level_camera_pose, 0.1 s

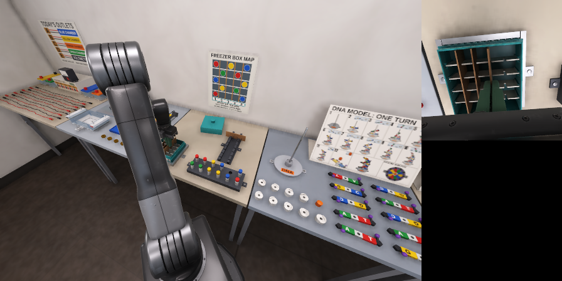R -228 578 615, 0 100 0, 91 0 -41, 1. Base. Camera 1443, 0 67 74, 100 0 0
R443644404500600500591500459001 B500500500

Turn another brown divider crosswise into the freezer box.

R443646404500600500591500459000
